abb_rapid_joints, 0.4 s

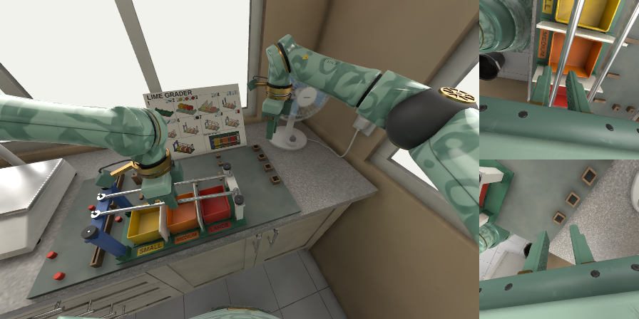R joints 100 11 -86 59 -129 120 120, 571 -81 234, 0 0 -100, 92 -38 0, 31. L joints 115 48 -111 131 125 -92 35, 344 185 174, -1 1 -100, 95 31 0, 22. Torso joints 403. Base. Camera 128 4 534, 72 3 -70, 4 -100 0
T_ROB_R: MoveAbsJ [99.7,11.2,-85.7,58.8,-129.2,120.2,119.6], vmax, fine, tool0;
T_ROB_R: g_MoveTo 31.2;
T_ROB_L: MoveAbsJ [114.9,48.0,-111.2,130.9,124.7,-92.4,35.2], vmax, fine, tool0;
T_ROB_L: g_MoveTo 21.8;
Set_torso [402.7];
Set_base [0.0,0.0,0.0];

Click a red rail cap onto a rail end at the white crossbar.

T_ROB_R: MoveAbsJ [99.7,11.1,-85.8,58.7,-129.2,120.1,119.5], vmax, fine, tool0;
T_ROB_L: MoveAbsJ [123.0,47.9,-108.8,129.3,136.7,-97.4,34.5], vmax, fine, tool0;
Set_base [0.2,0.0,0.0];
